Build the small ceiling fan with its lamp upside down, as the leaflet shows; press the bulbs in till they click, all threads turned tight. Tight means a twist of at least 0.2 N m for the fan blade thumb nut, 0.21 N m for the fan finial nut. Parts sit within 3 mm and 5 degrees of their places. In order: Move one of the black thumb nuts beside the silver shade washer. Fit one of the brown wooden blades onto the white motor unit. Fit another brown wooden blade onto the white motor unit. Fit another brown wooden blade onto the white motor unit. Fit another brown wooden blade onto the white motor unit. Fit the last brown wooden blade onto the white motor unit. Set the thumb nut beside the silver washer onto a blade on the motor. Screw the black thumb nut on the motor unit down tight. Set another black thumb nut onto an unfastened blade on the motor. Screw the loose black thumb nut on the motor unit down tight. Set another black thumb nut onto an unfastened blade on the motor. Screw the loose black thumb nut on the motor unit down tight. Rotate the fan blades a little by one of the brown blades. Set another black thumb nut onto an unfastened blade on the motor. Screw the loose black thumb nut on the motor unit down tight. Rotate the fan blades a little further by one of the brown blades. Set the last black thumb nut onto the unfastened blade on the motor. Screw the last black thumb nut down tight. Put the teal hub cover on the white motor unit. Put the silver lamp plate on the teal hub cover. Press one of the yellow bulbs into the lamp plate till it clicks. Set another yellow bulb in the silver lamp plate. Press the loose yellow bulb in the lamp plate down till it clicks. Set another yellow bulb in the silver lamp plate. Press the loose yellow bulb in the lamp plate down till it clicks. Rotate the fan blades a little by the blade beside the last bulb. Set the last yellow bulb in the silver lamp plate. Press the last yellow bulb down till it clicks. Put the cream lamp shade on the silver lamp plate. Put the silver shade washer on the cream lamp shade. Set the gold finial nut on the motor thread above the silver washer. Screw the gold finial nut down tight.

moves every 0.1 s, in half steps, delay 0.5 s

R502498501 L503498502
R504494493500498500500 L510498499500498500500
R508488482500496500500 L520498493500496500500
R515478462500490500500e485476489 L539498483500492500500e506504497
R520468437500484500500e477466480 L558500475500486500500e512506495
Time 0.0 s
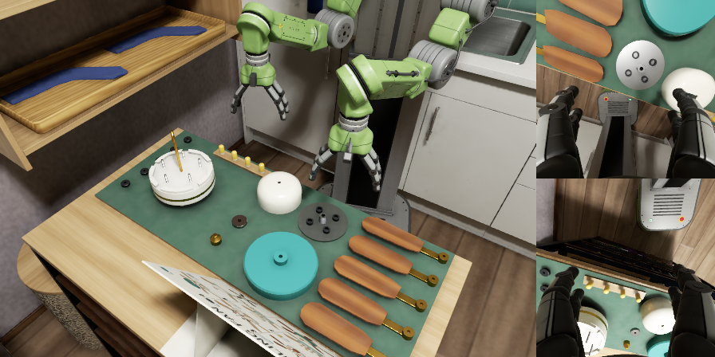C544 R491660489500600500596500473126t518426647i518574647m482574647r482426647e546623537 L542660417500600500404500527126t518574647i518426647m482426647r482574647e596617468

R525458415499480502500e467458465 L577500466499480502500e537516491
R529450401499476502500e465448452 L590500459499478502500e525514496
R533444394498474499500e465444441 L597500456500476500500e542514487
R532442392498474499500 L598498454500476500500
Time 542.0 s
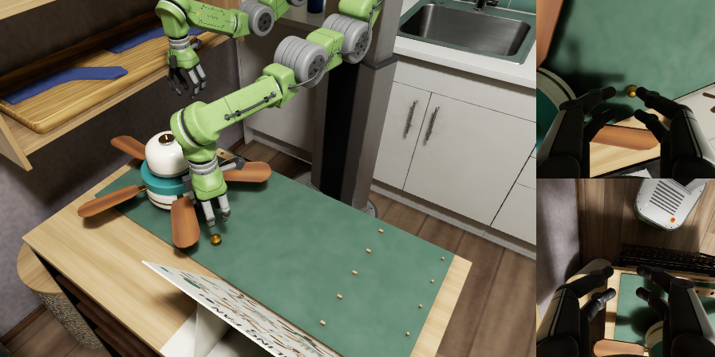C544 R435662521500600500589500454031t518476646i518523646m482523646r482477646e488626570 L464673402501600501543501410026t519521647i518479646m482479646r482521646e517607456

hold
hold
hold
hold
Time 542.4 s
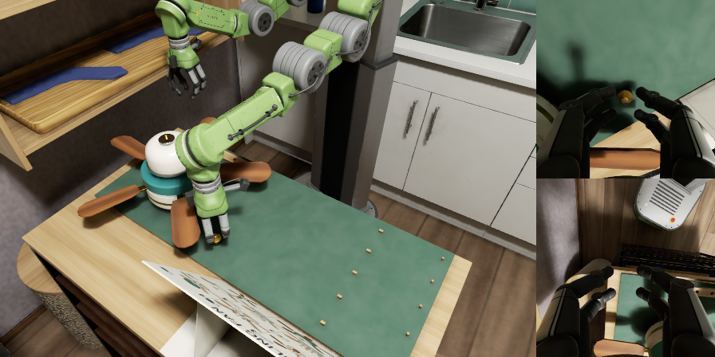C544 R435662521500600500589500454031t518476646i518523646m482523646r482477646e488626570 L465683398500600501528501404026t519521647i518479646m482479646r482521646e516609454

L501496503
hold
L501498503
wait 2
L502508504
L504520505498500499500
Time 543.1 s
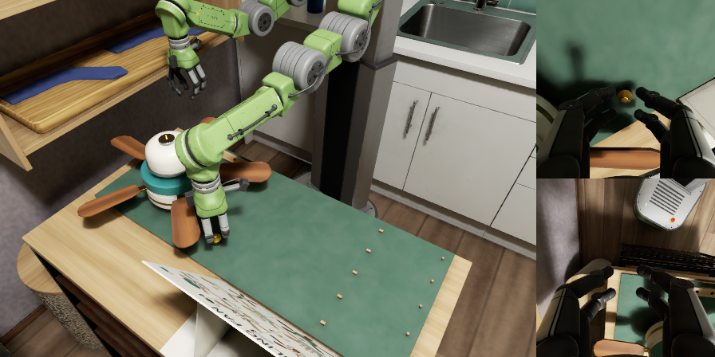C544 R435662521500600500589500454031t518476646i518523646m482523646r482477646e488626570 L464682397500600501529501404026t519521647i518479646m482479646r482521646e516609454

L504532505
L502540504
L501532503
L501518503
hold
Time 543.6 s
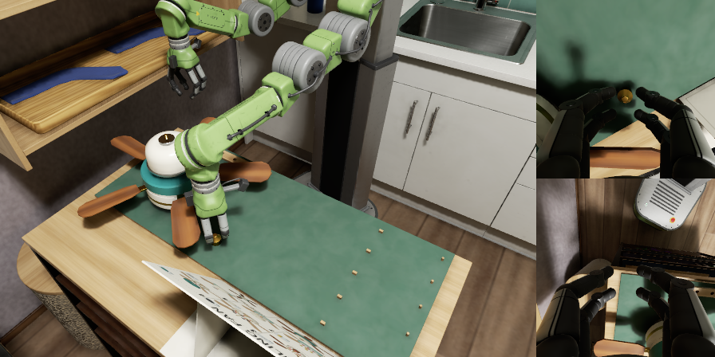C544 R435662521500600500589500454031t518476646i518523646m482523646r482477646e488626570 L464683397500600501529501404026t519521647i518479646m482479646r482521646e516609454

hold
hold
hold
L502498504m500499501
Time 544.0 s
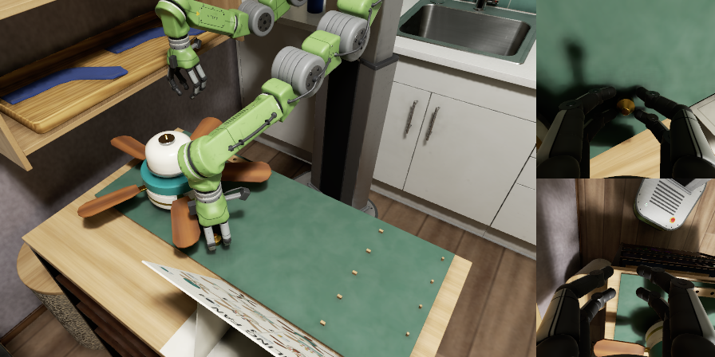C544 R435662521500600500589500454031t518476646i518523646m482523646r482477646e488626570 L465691398501600500529500404026t519521647i518479646m482479646r482521646e516612454

L502496504t499497500i500502500m500502500r500498500
Lt500495500i500504500m500504500r500496500
L503496502t500495500i500505500m500505500r500495500
Lt500495500i500504500m500505500r500495500
Lt500495500i500505500m500505500r500495500
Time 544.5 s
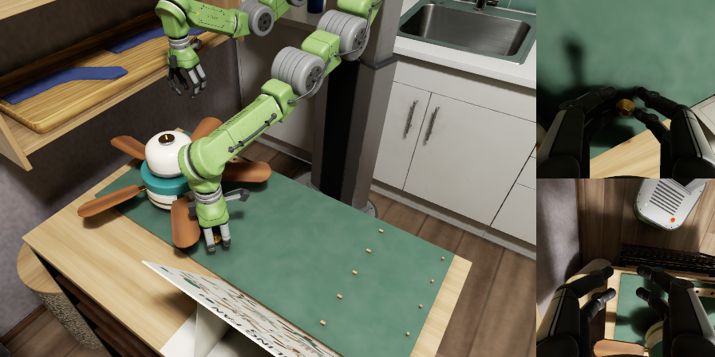C544 R435662521500600500589500454031t518476646i518523646m482523646r482477646e488626570 L464691398500600500529500404026t519521647i518479646m482479646r482521646e516612454

Lt500495500i500505500m500505500r500495500
Lt500495500i500505500m500501500r500495500
Lt500495500i500505500m500499500r500495500
Lt500495500i500505500r500495500
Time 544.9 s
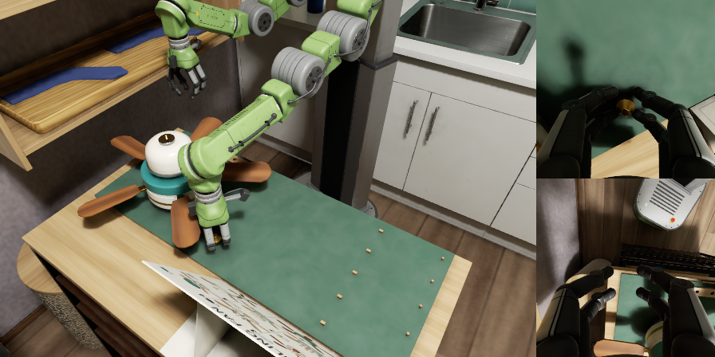C544 R435662521500600500589500454031t518476646i518523646m482523646r482477646e488626570 L465691398500600500529500404018t519516647i518483646m482483647r482517646e516612454

Lt500495500i500505500r500495500
Li500505500r500494500
Lt500499499i500501499m500502499r500498499
Lt500494496i500510495m500511496r500490495
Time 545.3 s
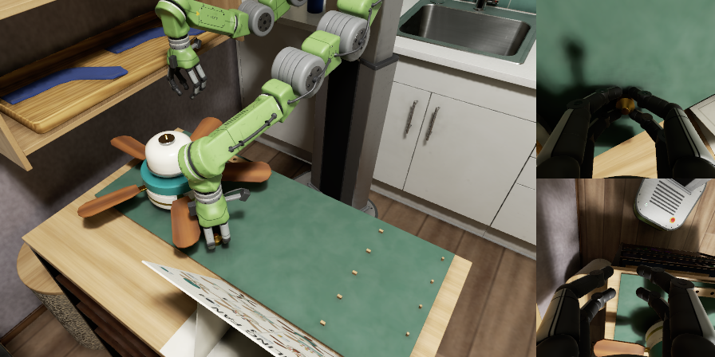C544 R435662521500600500589500454031t518476646i518523646m482523646r482477646e488626570 L465691398500600500529500404006t518510647i518488646m482486647r482512647e516612454

Lt500488493i500518490m500520491r500482490
Lt500484491i500524486m500524488r500477486
Lt500490495i500516492m500513494r500487493
hold
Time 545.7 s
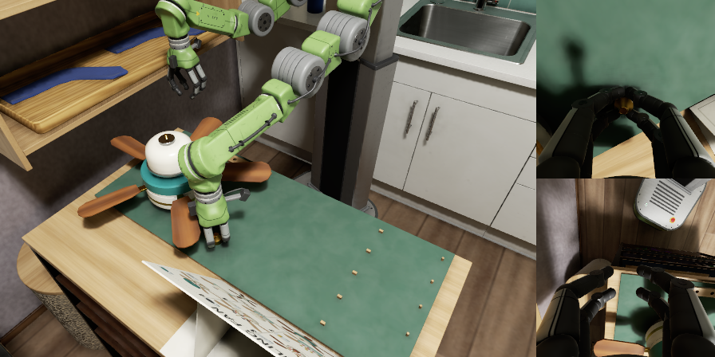C544 R435662521500600500589500454031t518476646i518523646m482523646r482477646e488626570 L465691398500600500529500404000t518506647i518492647m482485647r482508647e516612454

hold
L502490504m500512495
L502482504t500490495i500516492r500487494
L501468505500496500500t500489495i500517492m500513494r500487493
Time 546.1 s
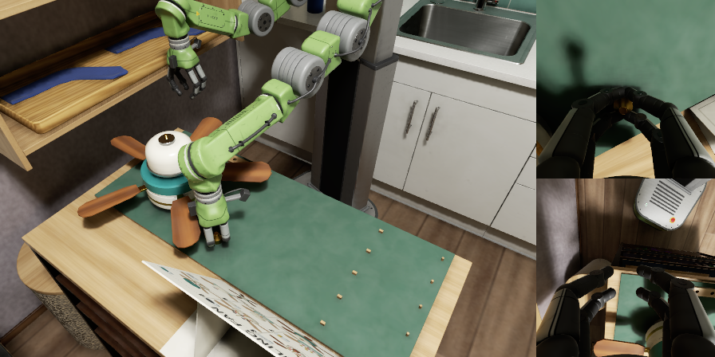C544 R435662521500600500589500454031t518476646i518523646m482523646r482477646e488626570 L465691398500600500529500404000t519504645i518493645m482492644r482503644e516612454

L500454512500490500500
L500440523500476500500i500518491r500486492
L501430535500462500500t500488494i500520490m500515493r500484492
L499422546500444500500t500486492i500522488m500518491r500482490
L497418554500430500500t500485492i500523488m500519491
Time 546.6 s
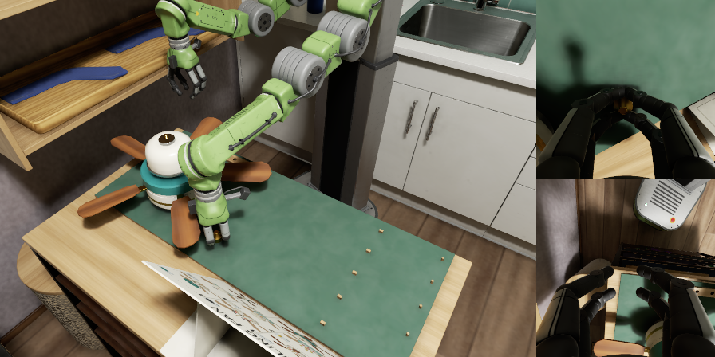C544 R435662521500600500589500454031t518476646i518523646m482523646r482477646e488626570 L465689398500600500529500404000t519504645i518493646m482491644r482503644e516612454

L491418560501422498500r500481489
L486422561503416499500
L479426557503412499500i500523487
L474432554501410498500
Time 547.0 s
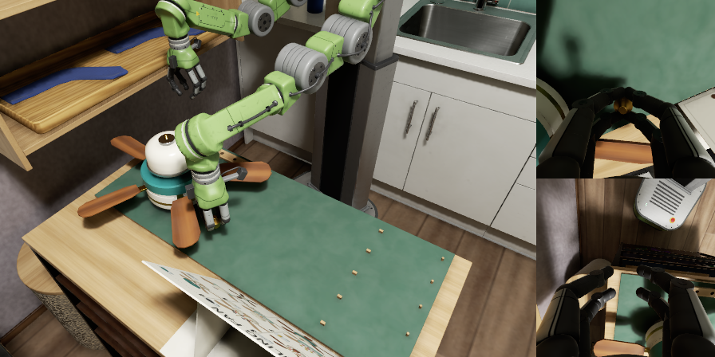C544 R435662521500600500589500454031t518476646i518523646m482523646r482477646e488626570 L464678402500600500544500410000t519504646i518493646m482491644r482503644e518611458

L466438552501408498500
L458444550502406501500
L450452543502406501500e466466508
L447458536500408500500e462460506
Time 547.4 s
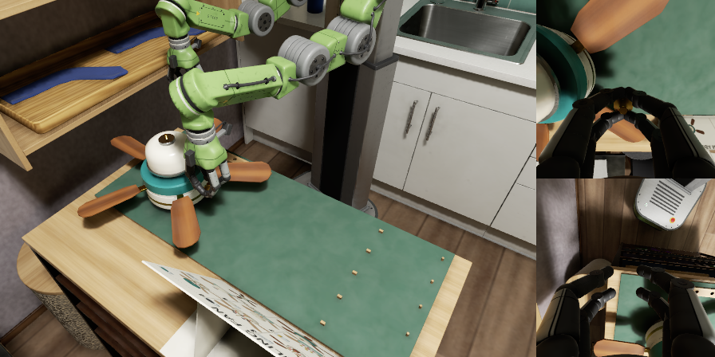C544 R435662521500600500589500454031t518476646i518523646m482523646r482477646e488626570 L462660414499600499585500448000t519504645i518493646m482492644r482503644e519610466

L450468531500418500500e461464503
L456476525502430501500e467474502
L467480518501450503500e474484501
L480488511499468502500e482494499
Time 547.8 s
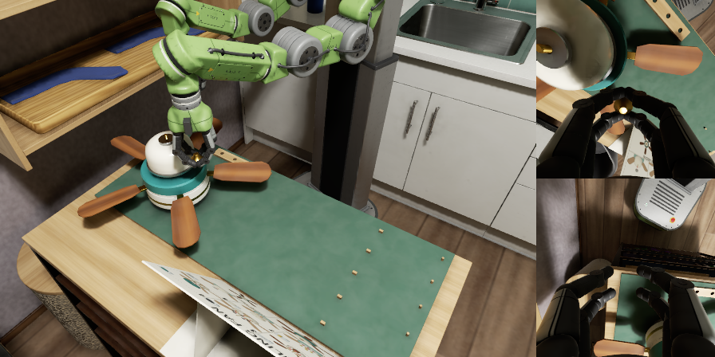C544 R434662521500600500589500454031t518476646i518523646m482523646r482477646e488626570 L455647424500600500599500513000t519504645i518493646m482492644r482503644e514607469

L492492507500484500500e489498499
hold
hold
L504500500499500502500
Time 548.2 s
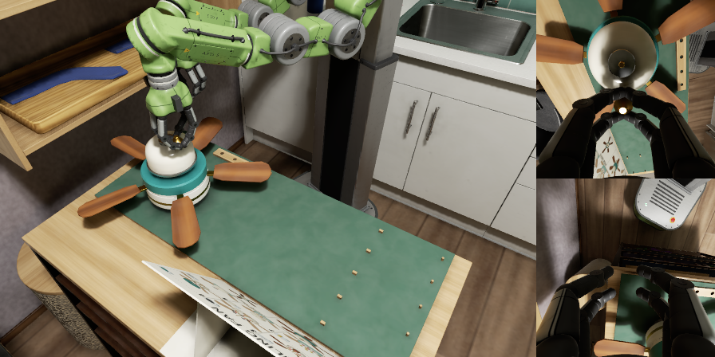C544 R434662521500600500589500454031t518476646i518523646m482523646r482477646e488626570 L444640431501600500574499568000t519504645i518493646m482492644r482503644e507599470

hold
L502498501
hold
L500498504
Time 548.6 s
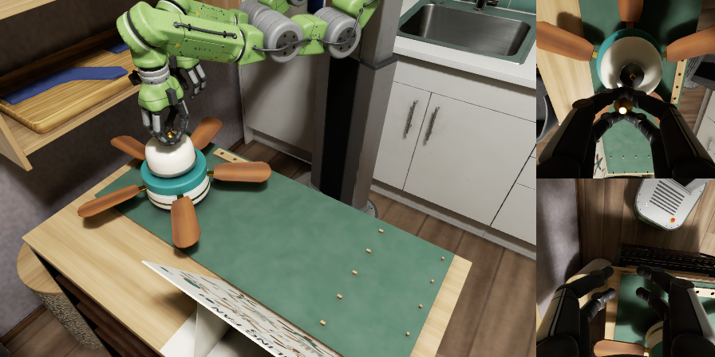C544 R434663521500600500589500454031t518476646i518523646m482523646r482477646e488626570 L440639432501600500562499578000t519504645i518493646m482492644r482503644e504598470

L494498519
L483498534
L481498537
L483500534502500501500
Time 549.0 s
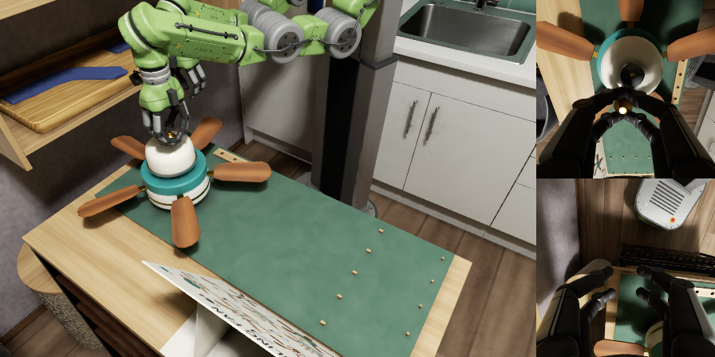C544 R434662521500600500589500454031t518476646i518523646m482523646r482477646e488626570 L441639432500600500562500578000t519504645i518493646m482492644r482503644e504598471

L490504522
L496508511
L502510504
L503508502500500500500
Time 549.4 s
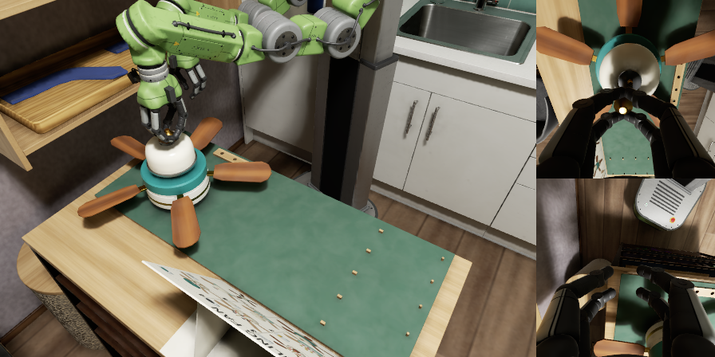C544 R434662521500600500589500454031t518476646i518523646m482523646r482477646e488626570 L439639435500600500562500578000t519504645i518493646m482492644r482503644e503599472

hold
hold
hold
hold
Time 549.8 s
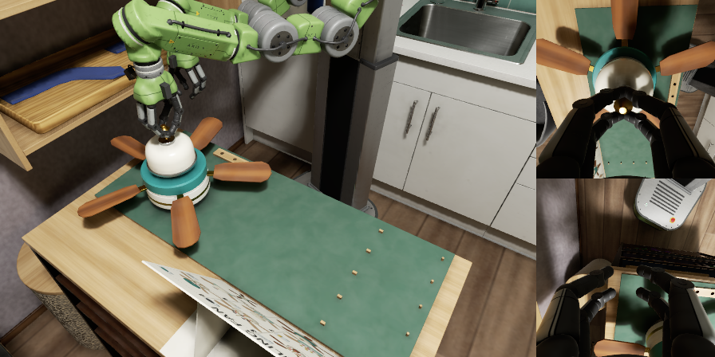C544 R434663521500600500589500454031t518476646i518523646m482523646r482477646e488626570 L435640441500600501562500578000t519504645i518493646m482492644r482503644e502600474

hold
L505500499
hold
hold
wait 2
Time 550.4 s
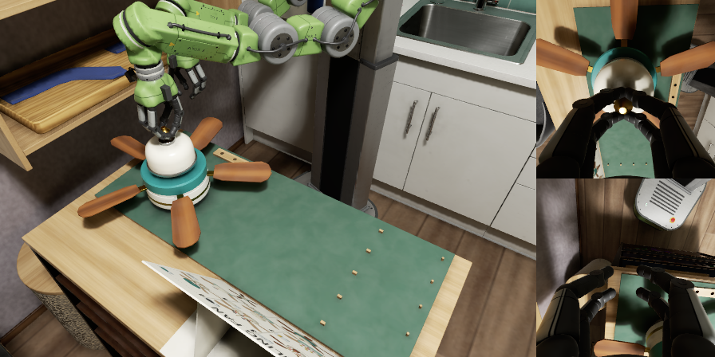C544 R434662521500600500589500454031t518476646i518523646m482523646r482477646e488626570 L435641441500600501562500578000t519504645i518493646m482492644r482503644e502601474

L504500500
L504502500
L504504500
L504504500500508500500
L504504500498548499500
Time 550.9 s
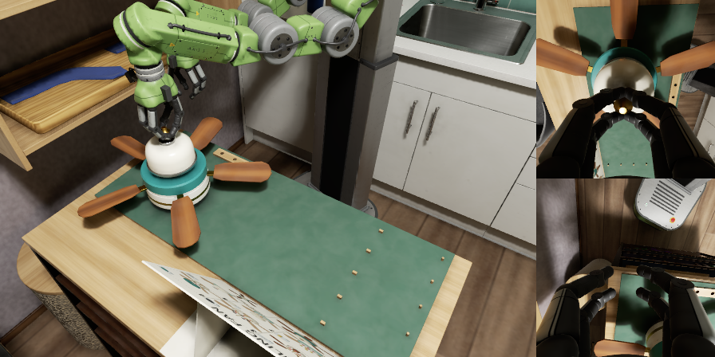C544 R434663521501600500589500454031t518476646i518523646m482523646r482477646e488626570 L435642441500600501562500578000t519504645i518493646m482492644r482503644e502601474

L505504499498592499500
L505504499500614500500
L503504499500618500500e502474501
L503504499500620500500
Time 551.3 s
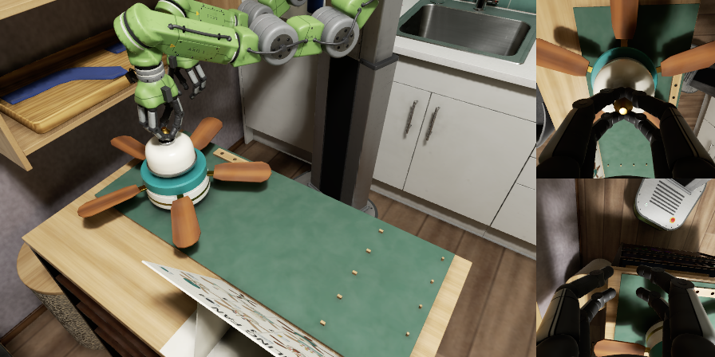C544 R434662521500600500589500454031t518476646i518523646m482523646r482477646e488626570 L435642441500600501563500578000t519504645i518493646m482492644r482503644e502601474

L502504501498620499500
L502502501498620499500e497490501
L501502503500620500500e497500498
L502502504500618500500e497504498
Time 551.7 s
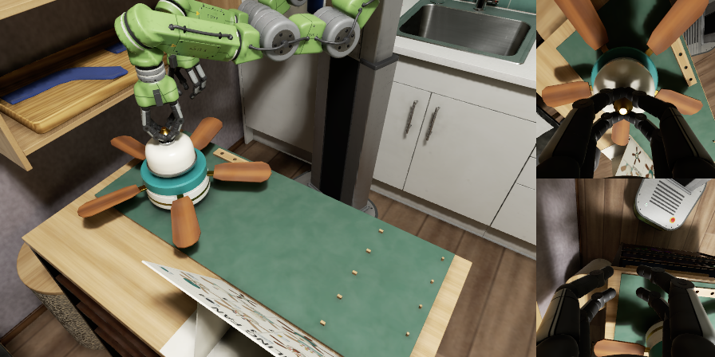C544 R434662521500600500589500454031t518476646i518523646m482523646r482477646e488626570 L436642440499600500597500523000t519504645i518494646m482492644r482503644e503599474

L502502504500618500500
L501502505500620500500e496496500
L503502506500620500500e496504500
L503502506500620500500e496504500
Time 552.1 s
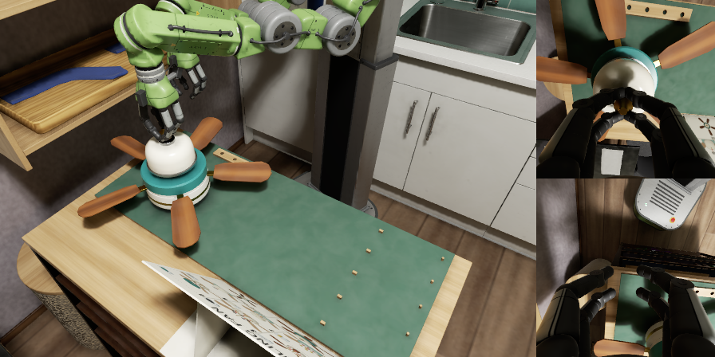C544 R435662521500600500589500454031t518476646i518523646m482523646r482477646e488626570 L436642440500600500580500439000t519504645i518494646m482493644r482503644e503594475

L503502506500620500500e497502501
L506502506500620500500e497502501
L506502506500618500500e497504501
L504502505500618500500i500520489e497502501
